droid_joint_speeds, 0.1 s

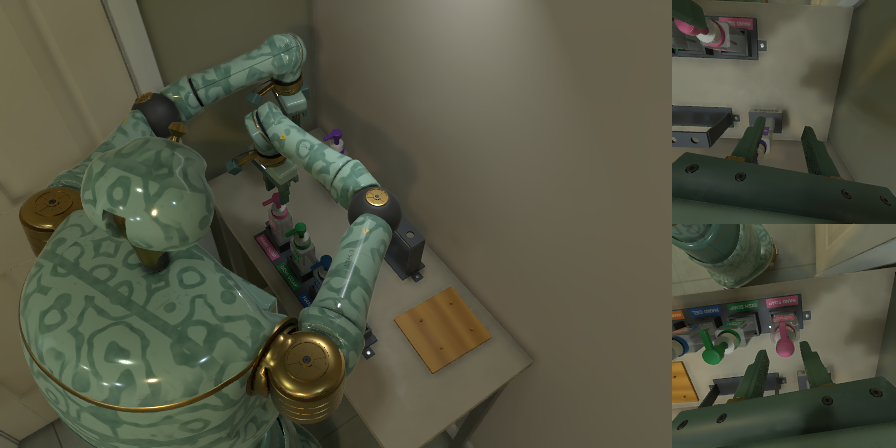R joints 91 -7 -90 74 -129 108 64, 437 105 1019, 0 1 -100, 30 95 1, 41. L joints 84 20 -66 61 117 -128 -132, 595 172 1052, 0 -1 -100, 57 82 0, 48. Torso joints 375. Base. Camera -161 -427 2025, 48 31 -82, 53 -85 -1

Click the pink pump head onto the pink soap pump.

[0.36, 0.30, 0.16, 0.47, 0.18, 0.30, 0.02, 0.63, 0.00, 0.00, 0.00, -0.01, 0.00, 0.00, -0.01, 0.56, 0.000, 0.000, 0.000, 0.00]
